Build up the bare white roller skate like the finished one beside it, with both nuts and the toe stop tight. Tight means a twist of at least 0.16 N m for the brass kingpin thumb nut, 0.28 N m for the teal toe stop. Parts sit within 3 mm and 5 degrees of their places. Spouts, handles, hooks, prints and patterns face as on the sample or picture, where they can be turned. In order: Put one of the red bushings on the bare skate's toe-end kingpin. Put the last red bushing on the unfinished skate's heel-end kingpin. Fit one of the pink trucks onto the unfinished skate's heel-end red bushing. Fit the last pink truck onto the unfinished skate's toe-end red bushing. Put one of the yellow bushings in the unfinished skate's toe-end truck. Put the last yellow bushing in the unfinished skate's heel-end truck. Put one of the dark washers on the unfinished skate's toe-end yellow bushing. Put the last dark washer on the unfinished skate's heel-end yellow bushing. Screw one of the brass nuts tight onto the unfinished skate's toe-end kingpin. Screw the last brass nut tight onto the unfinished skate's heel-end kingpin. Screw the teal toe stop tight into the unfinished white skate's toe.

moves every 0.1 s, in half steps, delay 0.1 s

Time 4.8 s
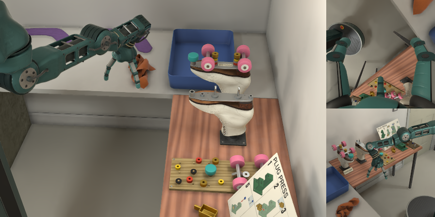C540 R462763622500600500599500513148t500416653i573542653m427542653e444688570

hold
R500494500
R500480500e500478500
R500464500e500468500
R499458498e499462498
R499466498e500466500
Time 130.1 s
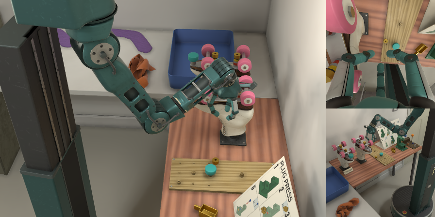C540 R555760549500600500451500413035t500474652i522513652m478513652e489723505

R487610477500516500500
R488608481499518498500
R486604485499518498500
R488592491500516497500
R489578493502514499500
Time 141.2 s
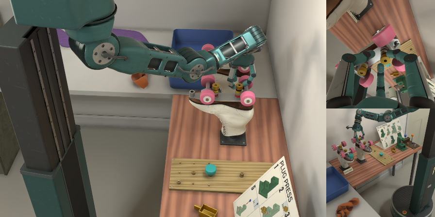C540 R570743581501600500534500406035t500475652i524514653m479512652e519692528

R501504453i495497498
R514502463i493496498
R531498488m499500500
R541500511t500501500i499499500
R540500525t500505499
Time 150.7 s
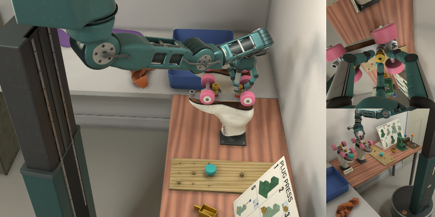C540 R572744577500600500558500419033t500475653i522513652m479512653e526679530

R501502502500504500500
R502502499500506500500t500506500i496498501m505497500
R499502498500506500500t500506500i495497500m500500499
R500502500500524500500t500501499i495497499
R500502500500552500500i494497499
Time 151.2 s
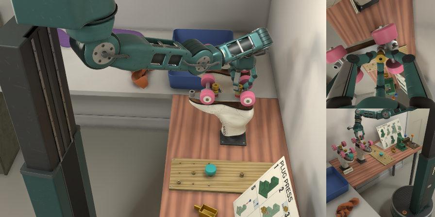C540 R572744578500600500555500416024t500481654i518510653m482511653e525683529

R502502499500580500500t500510495i490494494m512493495
R500502497500600500500t500522490i478487486m525485486
R498502497500610500500t500530483i468482475m536479474
R496500498499614498500i468482475m536479473
R497500500499604498500
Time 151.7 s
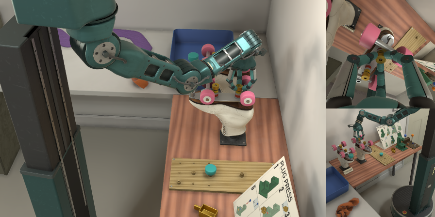C540 R572745578500600500478500402019t500483652i515509652m483510652e513700526

R499500498500588500500i467481474m534480474
R497498500502558499500
R497498500500528500500
hold
hold
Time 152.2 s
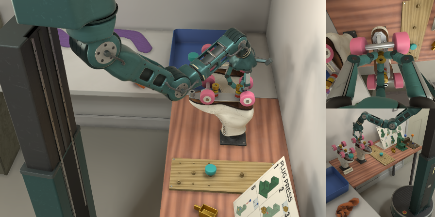C540 R573745578500600501432500427019t500484652i515509652m483510652e509703527

R496498501499498498500t500525485i470484478m532481478
R496496501499496498500t500512494i485492492m516491492
R496496501500494500500t500499500i499500500m501500500
R496496501498490501500i501500500m499500500
R497496500498468501500t500499500i501500500m499501500
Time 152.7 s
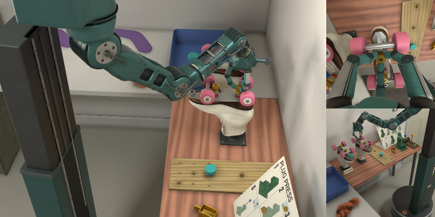C540 R573744578501600500433501426021t500483652i516509652m482510652e509703527

R497498500498440501500t500499499i501500499m498501499
R499498498500412500500t500498499i502501499m497502499
R500498500500396500500t500498499m498501500
R502498499501388502500m500500501
R502500499501390502500m501499500
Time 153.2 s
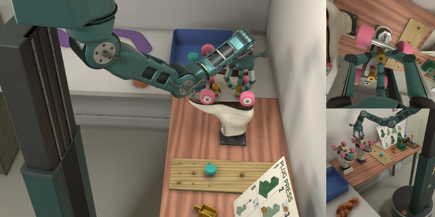C540 R572744578501600499495499400028t500479652i519511652m479512652e517695526

R501500502501402502500t500499500
R501498502500422500500t500499500
R500498500500454500500
Rt500499500m499500500
hold
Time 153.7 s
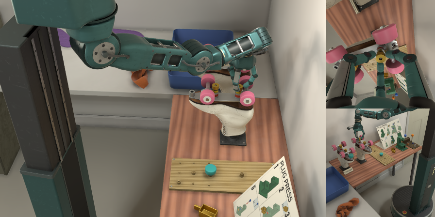C540 R572744578500600500558500419028t500478652i520511652m480511652e526680530

Rt500499501
Rt500502501i499499501m502499501
R500502500500502500500t500504500i497498500m503498500
R500502500500504500500t500505500i496498500m504498500
R500502500500506500500t500505500i495497500m505497500
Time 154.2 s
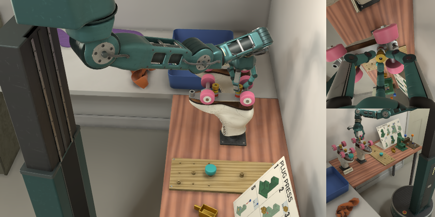C540 R572744578500600500558500418025t500479653i518511652m482511652e526680530

R500502500500510500500t500501500i499499500m501499500
R500502500500532500500t500511494i486492492m514492492
R500504500500560500500t500521488i474485482m526485482
R500502500500588500500t500528483i467481474m534481474
R500500500500604500500t500526484
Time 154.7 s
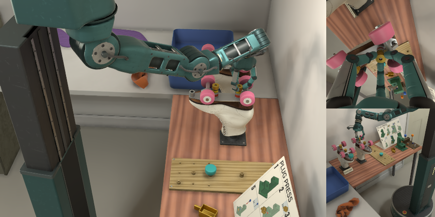C540 R572745578500600499530499405020t500482652i516509652m484509652e520692527

R500500500500614497500
R499500498500614497500m532482476
R497500500502600499500i469482476m532481475
R501500502502582499500
R502500499500550500500
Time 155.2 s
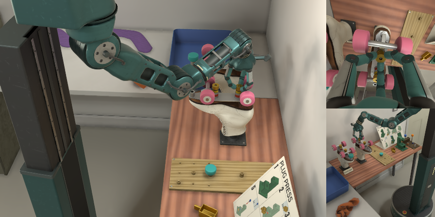C540 R572744578500600500444500417019t500483651i516509652m485509651e509703526

R498500501500522500500
hold
hold
R498498501499500498500t500519490i475486484m526485483
R498498501499498498500t500507497i491495496m510495496
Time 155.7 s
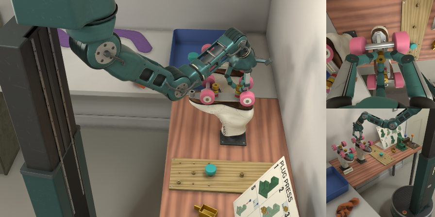C540 R572745578500600500432500426019t500483651i515509651m484509652e509703527

R498496501500498500500t500499500i501500500m500500501
R498496501500492500500t500499500m499500500
R498498501500468500500t500499499i501501499m499501499
R499498498498440501500t500499499m499501499
R499498498498414501500i500500499
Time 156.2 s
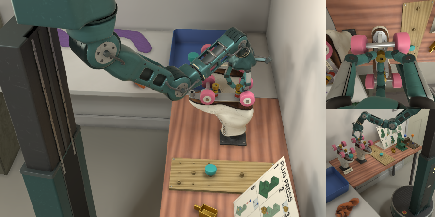C540 R572744578501600500441500419024t500480652i518510652m482510652e509703526

R502498499500398500500t500499500
R502500499501390502500
R502500499501390502500
R501498502501402502500t500501500
R501498502501420502500t500501500
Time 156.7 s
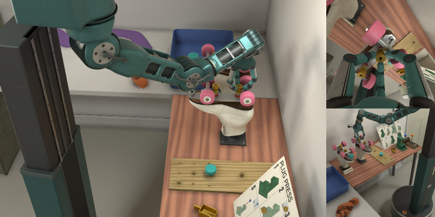C540 R572744578500600499524499403026t500479651i519511651m481511652e520692527

R500498500500454500500
R499500498500482500500
hold
hold
hold
